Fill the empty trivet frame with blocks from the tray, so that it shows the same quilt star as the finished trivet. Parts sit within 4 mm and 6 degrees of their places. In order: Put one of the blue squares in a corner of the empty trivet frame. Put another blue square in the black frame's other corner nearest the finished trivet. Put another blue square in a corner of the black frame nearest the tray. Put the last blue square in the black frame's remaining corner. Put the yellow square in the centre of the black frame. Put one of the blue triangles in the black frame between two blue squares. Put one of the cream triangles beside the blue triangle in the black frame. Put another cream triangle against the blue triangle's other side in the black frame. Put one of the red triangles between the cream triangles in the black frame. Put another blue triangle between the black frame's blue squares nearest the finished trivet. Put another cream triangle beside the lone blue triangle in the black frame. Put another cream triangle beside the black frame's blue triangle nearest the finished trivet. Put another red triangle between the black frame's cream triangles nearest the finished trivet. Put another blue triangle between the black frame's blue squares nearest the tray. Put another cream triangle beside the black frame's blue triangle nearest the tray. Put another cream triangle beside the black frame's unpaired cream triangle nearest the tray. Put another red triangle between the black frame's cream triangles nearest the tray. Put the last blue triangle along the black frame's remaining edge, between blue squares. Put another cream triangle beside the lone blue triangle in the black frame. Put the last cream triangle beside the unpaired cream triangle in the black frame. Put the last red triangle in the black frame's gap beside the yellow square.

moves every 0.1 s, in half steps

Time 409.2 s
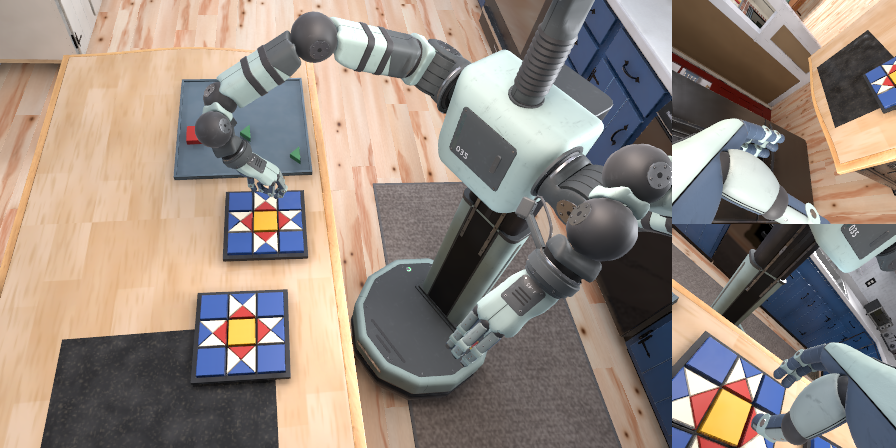C555 R473719425499600500597501475039t513513605i520565605m506566605r491534555e504642457 L558651315501600500583499556081t513510603i518411604m503411605r489410602e648615337

R438470508500564500500
R438488508500564500500
R442498506500562500500
R446502506500556500500
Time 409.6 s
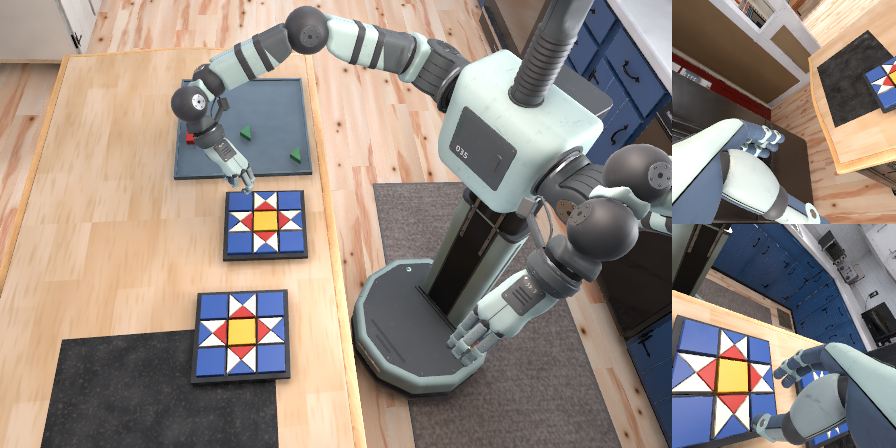C555 R458716427500600500575500434039t513513605i520565605m506566605r491534555e501647470 L558652315501600500583499556081t513510603i518411604m503411605r489410602e648615337

R456500506502548502500
R472500505502536502500
R490500500500520502500
R504502498500508502500
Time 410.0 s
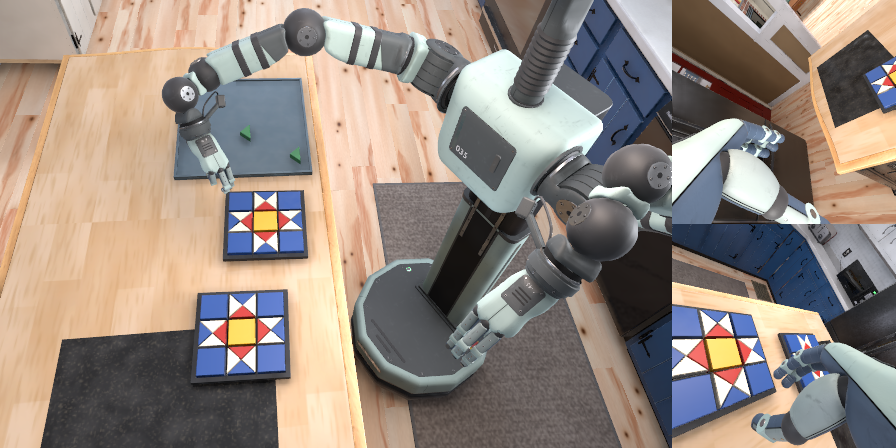C555 R450716428501600501558500418039t513513605i520565605m506566605r491534555e500651473 L558652315501600500583499556081t513510603i518411604m503411605r489410602e648615337

R510500498
R514500498
hold
hold
R516500499500500502500
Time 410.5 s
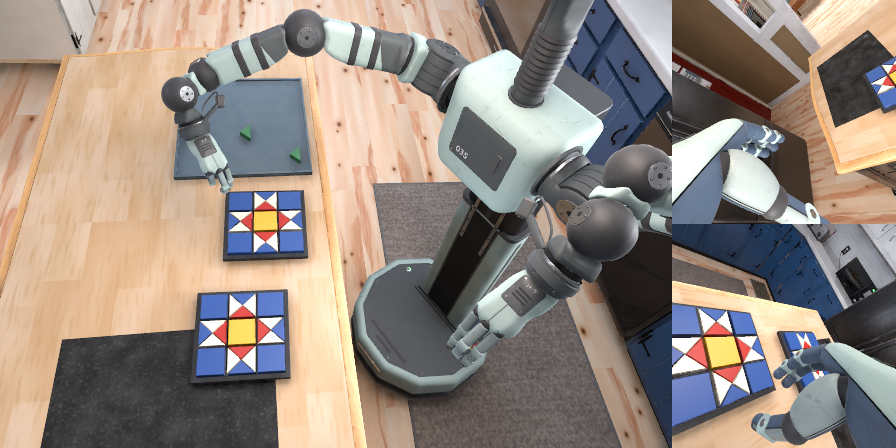C555 R449717428501600501557500418039t513513605i520565605m506566605r491534555e500651473 L558652315501600500583499556081t513510603i518411604m503411605r489410602e648615337

hold
hold
hold
R514500498
hold
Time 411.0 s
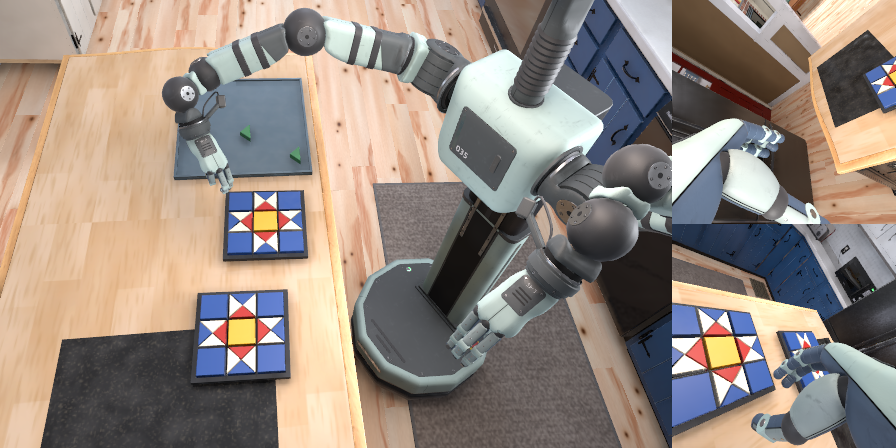C555 R449717428500600501557500418039t513513605i520565605m506566605r491534555e500651473 L558652315501600500583499556081t513510603i518411604m503411605r489410602e648615337

hold
hold
hold
hold
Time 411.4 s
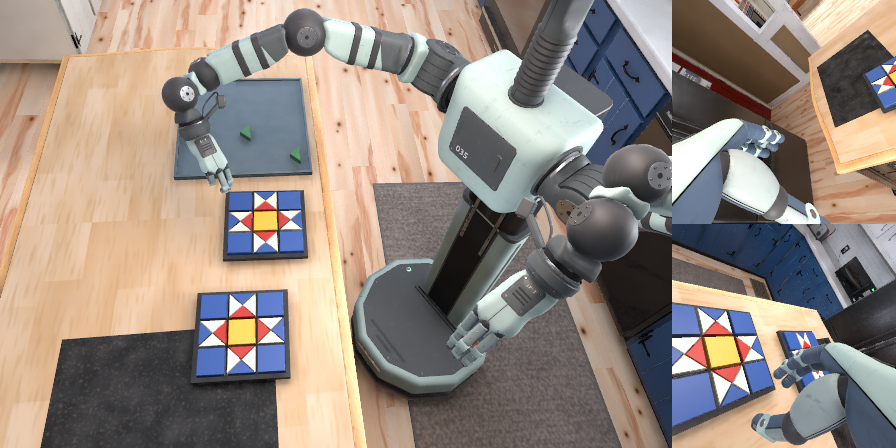C555 R449717428501600501557500418039t513513605i520565605m506566605r491534555e500651473 L558652315501600500583499556081t513510603i518411604m503411605r489410602e648615337

hold
hold
hold
hold
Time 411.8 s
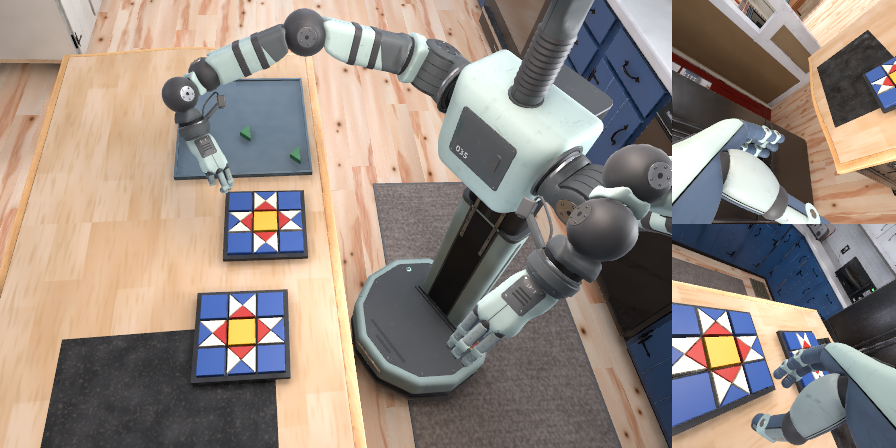C555 R449717428501600501557500418039t513513605i520565605m506566605r491534555e500651473 L558652315501600500583499556081t513510603i518411604m503411605r489410602e648615337

done
